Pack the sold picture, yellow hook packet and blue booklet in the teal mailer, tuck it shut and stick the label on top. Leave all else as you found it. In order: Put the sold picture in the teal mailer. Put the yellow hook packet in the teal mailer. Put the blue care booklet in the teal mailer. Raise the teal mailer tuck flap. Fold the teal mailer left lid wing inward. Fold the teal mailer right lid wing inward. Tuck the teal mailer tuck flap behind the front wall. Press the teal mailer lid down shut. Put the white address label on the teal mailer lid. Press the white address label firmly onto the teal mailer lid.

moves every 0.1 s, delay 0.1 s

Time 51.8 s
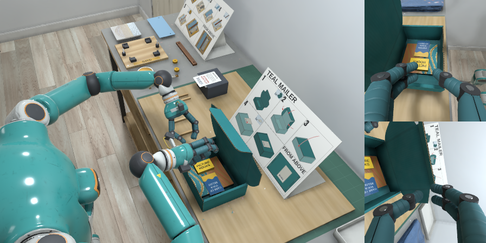C548 R524696399578539548545411501017t500485643i512518645m488519646e510691306 L507731447543567439414511451025t500522646i512479647m488480647e411710493

R516503486500495517500 L513475541511493498500e503473505
R521507485501494517500 L512475541511494497500
R524509484501494517500 L513476539511494497500
R528512483501494517500 L521481533509495498500
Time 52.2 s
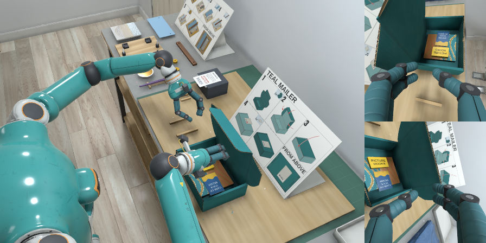C548 R531698392559560554569428505026t500478645i512521646m488521647e507691290 L513718468552574457420524445025t500522646i512479647m488479647e413697496

R532515484501493517500 L528487525507496499500
R534517483501493517500 L528494514
R535517483501493517500 L522498506
R535517483501493517500 L512500501
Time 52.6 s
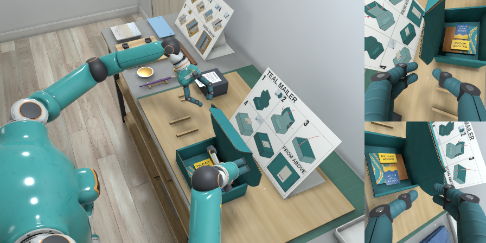C548 R545705385536572560584448512026t500478645i512521646m488521647e504693284 L524714477554577465423529443025t500522646i512479647m488479647e423693491

R535516485501493516500 L504500500
R536514494501495513500
R537512503501496510500
R530508510500498506500
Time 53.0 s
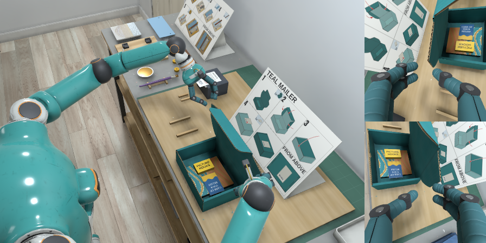C548 R558710381515576563592466519026t500478645i512521646m488521647e506695289 L526713478554577466423529443025t500522646i512479647m488479647e424693490

R520503512
R509500508
hold
R501500500500500499500
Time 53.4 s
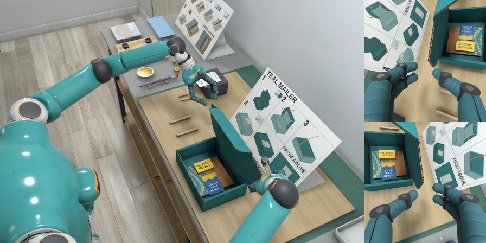C548 R567712385509576564593471521026t500478645i512521646m488521647e509694301 L526714478555577466423529443025t500522646i512479647m488479647e424693490

hold
hold
R498503505500501500500 L502502495
R496507509 L503504489
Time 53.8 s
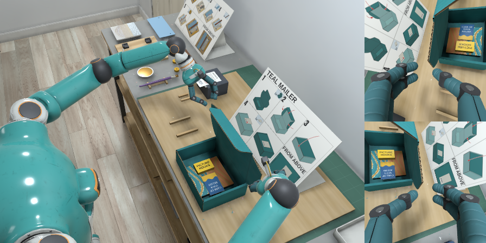C548 R567712385510576564593470521026t500478645i512521646m488521647e509694301 L526714478555576466423529443025t500522646i512479647m488479647e424693490

R494510513500501500500 L505506485
R493510515 L506507484
R493509515 L507508484
R494509514500501500500 L506507486500500499500
